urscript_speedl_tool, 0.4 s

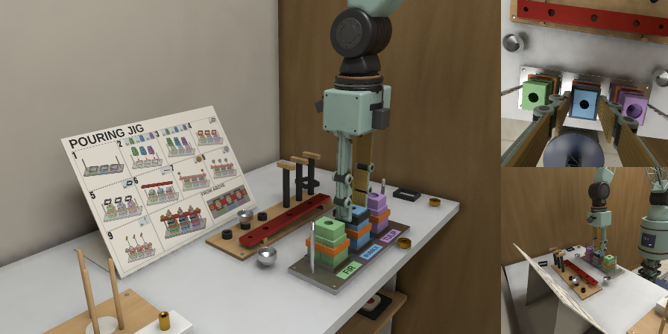R 200 350 760, 0 100 0, 69 0 72, 50. Camera 456, -1 32 95, 100 3 0

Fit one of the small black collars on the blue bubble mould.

speedl(in_tool([0.000, 0.000, 0.014, 0.00, 0.00, 0.00]), a=5)
rq_move(192)
